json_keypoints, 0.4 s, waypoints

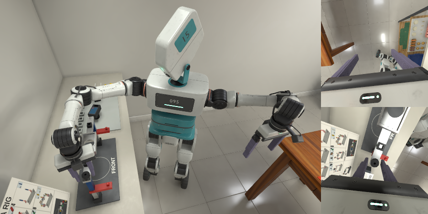R 556 -313 274, 0 0 -100, -61 79 0, 48. L 316 415 349, 0 0 -100, 48 -88 0, 128. Base. Camera 837 39 989, -73 -12 -67, -19 98 4
{"right": {"points": [555.9, -313.4, 394.4, 576.5, -340.3, 274.3, 534.9, -286.0, 274.5]}, "left": {"points": [315.7, 414.6, 468.7, 351.1, 349.8, 348.6, 280.4, 479.8, 348.8]}, "base": [0.0, 0.0, 0.000]}

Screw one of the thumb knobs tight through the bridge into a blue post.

{"right": {"points": [555.7, -313.1, 394.8, 589.8, -312.7, 274.8, 521.4, -313.5, 274.9]}, "left": {"points": [315.6, 414.7, 468.4, 351.0, 349.9, 348.3, 280.2, 479.8, 348.5]}}
